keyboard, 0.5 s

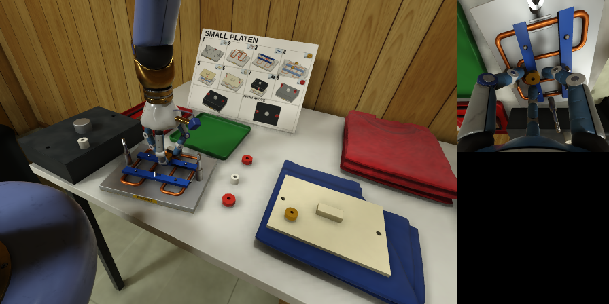R -133 363 466, 1 100 0, -85 1 -53, 35, tips 0 -25 147, 22 13 147, -22 12 147. Camera 416, 4 60 80, 100 -7 0

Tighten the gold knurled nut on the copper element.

> f3 q48 x1
